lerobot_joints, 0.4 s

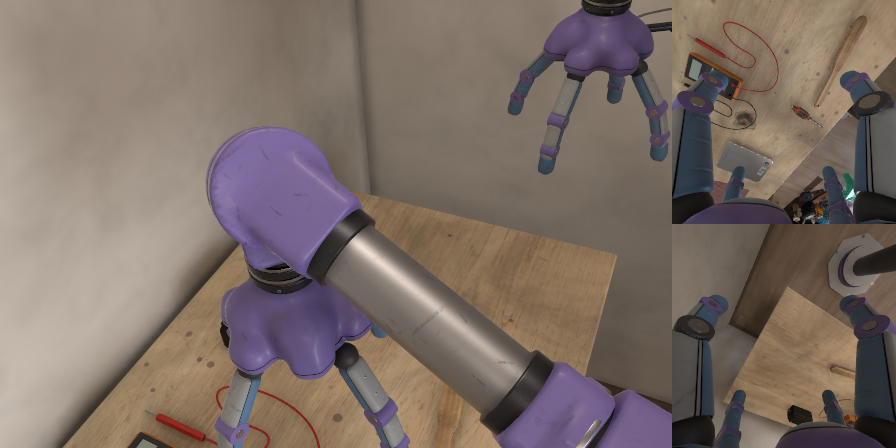R joints -6 120 99 -90 95 94, 487 -554 269, 0 0 -100, 42 91 0, 195, tips 0 -110 179, 109 0 179, 0 109 179, -109 0 179. L joints 83 -23 29 118 147 -152, 737 -33 259, 0 0 -100, -41 -91 0, 195, tips 0 110 179, 110 0 179, 0 -110 179, -110 0 179. Camera 554 293 804, 28 -70 -66, -95 -29 -10
{"right_j1.pos": -6.4, "right_j2.pos": 119.7, "right_j3.pos": 99.4, "right_j4.pos": -90.0, "right_j5.pos": 94.5, "right_j6.pos": 94.4, "right_grip.pos": 100, "right_thumb_x.pos": 0.0, "right_thumb_y.pos": -109.6, "right_thumb_z.pos": 178.9, "right_index_x.pos": 109.3, "right_index_y.pos": 0.0, "right_index_z.pos": 179.0, "right_middle_x.pos": 0.0, "right_middle_y.pos": 109.3, "right_middle_z.pos": 179.0, "right_ring_x.pos": -109.3, "right_ring_y.pos": 0.0, "right_ring_z.pos": 179.0, "left_j1.pos": 82.7, "left_j2.pos": -23.3, "left_j3.pos": 29.0, "left_j4.pos": 117.5, "left_j5.pos": 147.0, "left_j6.pos": -151.9, "left_grip.pos": 100, "left_thumb_x.pos": 0.0, "left_thumb_y.pos": 109.8, "left_thumb_z.pos": 178.8, "left_index_x.pos": 109.9, "left_index_y.pos": 0.0, "left_index_z.pos": 178.8, "left_middle_x.pos": 0.0, "left_middle_y.pos": -109.9, "left_middle_z.pos": 178.8, "left_ring_x.pos": -109.9, "left_ring_y.pos": 0.0, "left_ring_z.pos": 178.8}

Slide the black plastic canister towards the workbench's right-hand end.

{"right_j1.pos": -5.5, "right_j2.pos": 116.7, "right_j3.pos": 97.6, "right_j4.pos": -87.0, "right_j5.pos": 91.9, "right_j6.pos": 94.7, "right_grip.pos": 100, "right_thumb_x.pos": 0.0, "right_thumb_y.pos": -109.6, "right_thumb_z.pos": 178.9, "right_index_x.pos": 109.3, "right_index_y.pos": 0.0, "right_index_z.pos": 179.0, "right_middle_x.pos": 0.0, "right_middle_y.pos": 109.3, "right_middle_z.pos": 179.0, "right_ring_x.pos": -109.3, "right_ring_y.pos": 0.0, "right_ring_z.pos": 179.0, "left_j1.pos": 82.7, "left_j2.pos": -23.3, "left_j3.pos": 28.9, "left_j4.pos": 117.6, "left_j5.pos": 146.9, "left_j6.pos": -151.8, "left_grip.pos": 100, "left_thumb_x.pos": 0.0, "left_thumb_y.pos": 109.8, "left_thumb_z.pos": 178.8, "left_index_x.pos": 109.9, "left_index_y.pos": 0.0, "left_index_z.pos": 178.8, "left_middle_x.pos": 0.0, "left_middle_y.pos": -109.9, "left_middle_z.pos": 178.8, "left_ring_x.pos": -109.9, "left_ring_y.pos": 0.0, "left_ring_z.pos": 178.8}
